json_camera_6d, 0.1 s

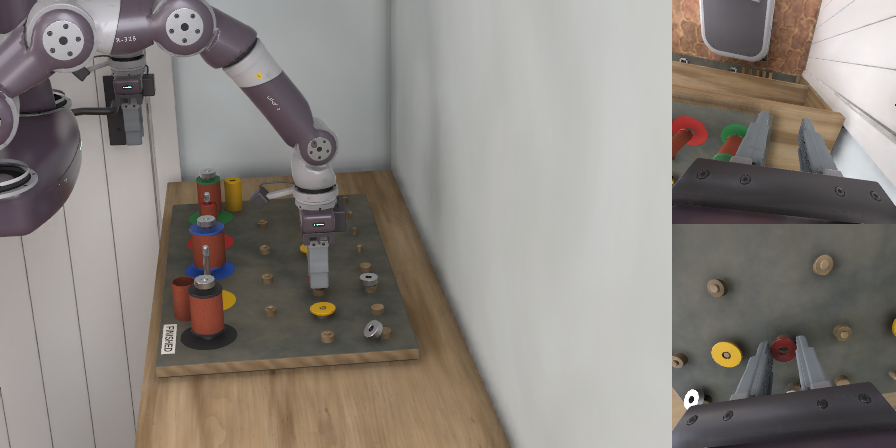R -28 81 1707, 2 92 39, -10 -39 92, 31. L -383 -170 2037, 2 92 40, -10 -40 91, 38. Base. Camera 798, -2 -92 -39
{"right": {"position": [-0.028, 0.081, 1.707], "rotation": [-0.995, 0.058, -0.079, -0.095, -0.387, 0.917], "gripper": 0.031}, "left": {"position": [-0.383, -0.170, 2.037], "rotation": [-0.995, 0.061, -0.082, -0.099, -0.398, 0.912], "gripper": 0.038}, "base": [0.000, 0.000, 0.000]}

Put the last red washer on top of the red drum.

{"right": {"position": [-0.041, 0.040, 1.703], "rotation": [-0.995, 0.057, -0.080, -0.096, -0.387, 0.917], "gripper": 0.025}, "left": {"position": [-0.383, -0.170, 2.037], "rotation": [-0.995, 0.062, -0.082, -0.100, -0.398, 0.912], "gripper": 0.038}, "base": [0.000, 0.000, 0.000]}
